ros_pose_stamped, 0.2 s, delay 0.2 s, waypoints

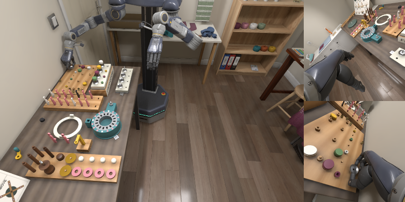R 479 -481 869, 1 -6 -100, 100 8 0, 16, tips 17 25 106, 17 68 108, 6 44 67, -9 40 60, -21 40 54. L 560 203 1097, 0 0 -100, -100 0 0, 96, tips 15 12 123, 21 -106 124, 4 -106 125, -13 -107 122, -28 -104 102. Base. Camera 1361 421 1629, -67 -18 -72, -27 96 1
right_pose: {position: {x: 0.4788, y: -0.4812, z: 0.8691}, orientation: {x: 0.677, y: 0.736, z: -0.018, w: 0.022}}
right_gripper: {position: 0.0160}
right_thumb: {thumb_x: 0.0174, thumb_y: 0.0250, thumb_z: 0.1060}
right_index: {index_x: 0.0175, index_y: 0.0682, index_z: 0.1081}
right_middle: {middle_x: 0.0064, middle_y: 0.0439, middle_z: 0.0673}
right_ring: {ring_x: -0.0094, ring_y: 0.0401, ring_z: 0.0596}
right_little: {little_x: -0.0212, little_y: 0.0397, little_z: 0.0545}
left_pose: {position: {x: 0.5596, y: 0.2031, z: 1.0971}, orientation: {x: 0.707, y: -0.707, z: -0.001, w: 0.001}}
left_gripper: {position: 0.0960}
left_thumb: {thumb_x: 0.0151, thumb_y: 0.0120, thumb_z: 0.1231}
left_index: {index_x: 0.0211, index_y: -0.1057, index_z: 0.1242}
left_middle: {middle_x: 0.0040, middle_y: -0.1062, middle_z: 0.1253}
left_ring: {ring_x: -0.0125, ring_y: -0.1069, ring_z: 0.1215}
left_little: {little_x: -0.0281, little_y: -0.1044, little_z: 0.1022}
base: {forward: 0.0000, left: 0.0000, turn_left: 0.000}

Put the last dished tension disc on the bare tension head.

right_pose: {position: {x: 0.4707, y: -0.4523, z: 0.9091}, orientation: {x: 0.677, y: 0.736, z: -0.016, w: 0.021}}
right_gripper: {position: 0.0023}
right_thumb: {thumb_x: 0.0165, thumb_y: 0.0273, thumb_z: 0.1050}
right_index: {index_x: 0.0182, index_y: 0.0642, index_z: 0.1069}
right_middle: {middle_x: 0.0064, middle_y: 0.0439, middle_z: 0.0643}
right_ring: {ring_x: -0.0095, ring_y: 0.0402, ring_z: 0.0583}
right_little: {little_x: -0.0212, little_y: 0.0407, little_z: 0.0525}
left_pose: {position: {x: 0.5593, y: 0.2035, z: 1.0972}, orientation: {x: 0.707, y: -0.707, z: 0.000, w: 0.000}}
base: {forward: 0.0000, left: 0.0007, turn_left: 0.000}
